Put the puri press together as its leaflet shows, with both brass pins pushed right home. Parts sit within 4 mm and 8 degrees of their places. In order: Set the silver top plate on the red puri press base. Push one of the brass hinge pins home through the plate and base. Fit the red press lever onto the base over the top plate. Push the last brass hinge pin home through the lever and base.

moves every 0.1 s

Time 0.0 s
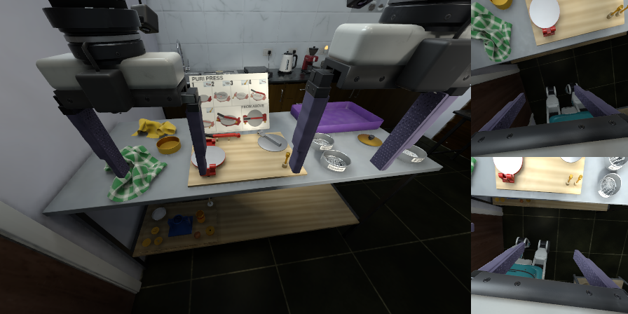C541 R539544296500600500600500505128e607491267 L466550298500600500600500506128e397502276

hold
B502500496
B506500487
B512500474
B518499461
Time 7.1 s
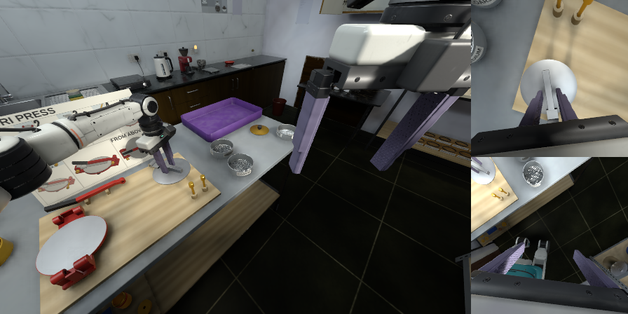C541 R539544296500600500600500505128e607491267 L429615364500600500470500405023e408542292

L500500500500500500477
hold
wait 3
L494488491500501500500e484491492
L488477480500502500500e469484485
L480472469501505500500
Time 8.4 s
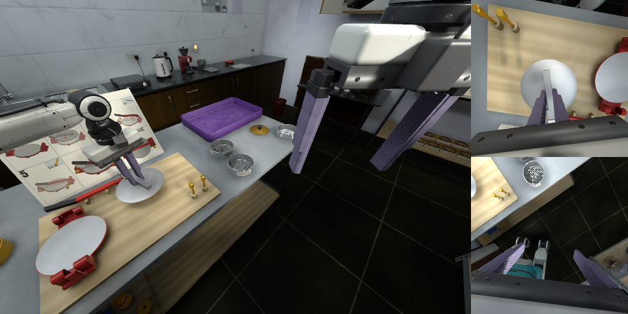C541 R539544296500600500600500505128e607491266 L412604335500600500451500413016e377536268

L472487453500511499500e470494453
L471489453500512499500
L471490453500512500500
L472490453500511500500
L472492453499510500500
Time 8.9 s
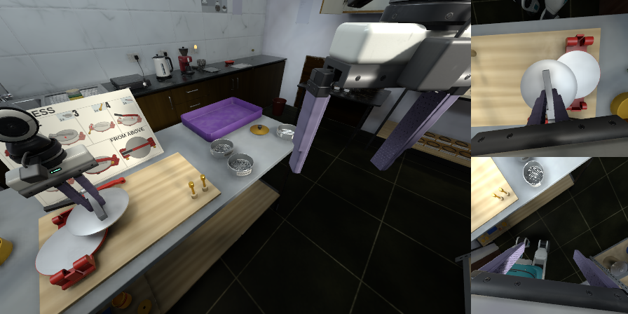C541 R539544296500600500600500505128e607491266 L397600309500600501433501426016e364535241

L474495456499509500500
L480502466500506500500
L488506479
L494504490
L498500497
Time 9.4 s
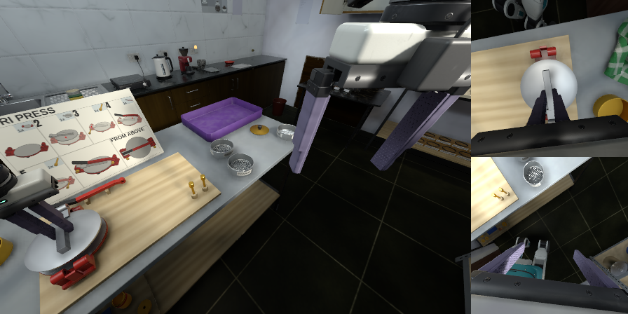C541 R539544296500600500600500505128e607491266 L388602293500600501427501432016e361537222

hold
hold
hold
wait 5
L501498500500501500500
L501501500
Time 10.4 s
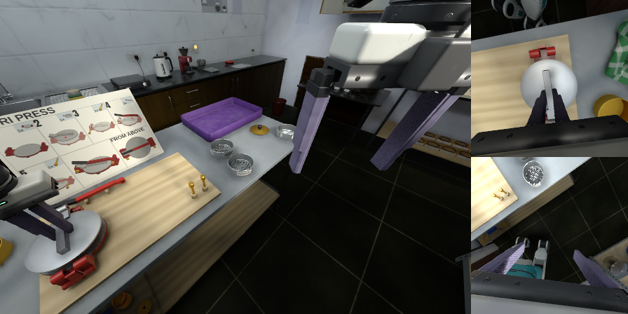C541 R539544296500600500600500505128e607491266 L388603293500600500426500432016e361537222

L501504500
L501502500
hold
hold
L500502499
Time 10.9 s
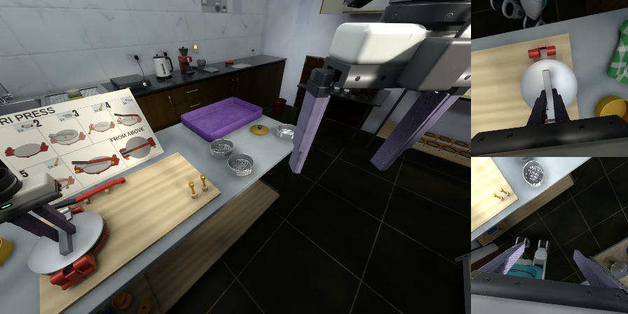C541 R539544296500600500600500505128e607491266 L388605293500600500426500432016e361537223

L500508499
L500508499
L501506500500500500516
L501502500
hold
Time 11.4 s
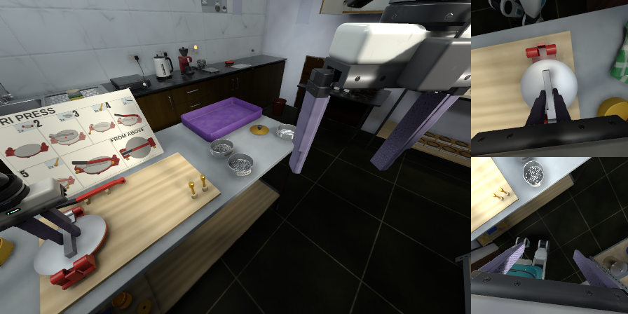C541 R539544296500600500600500505128e607491267 L387609293500600500426500433030e361537223

hold
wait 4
L499501500
hold
hold
hold
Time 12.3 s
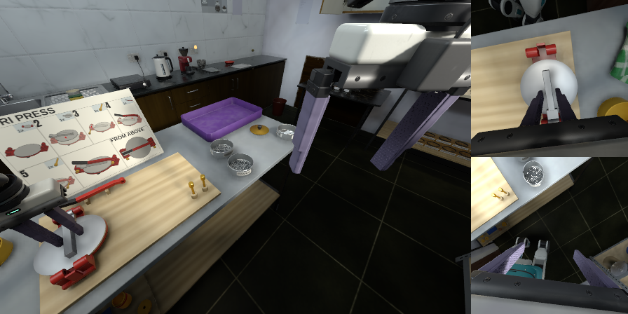C541 R539544296500600500600500505128e607491267 L387609293500600500426500433032e361537223

L505485502500499500508
L512472506499498499500
L523474512499493495500
L532484517498489491500
L534490518498487489500
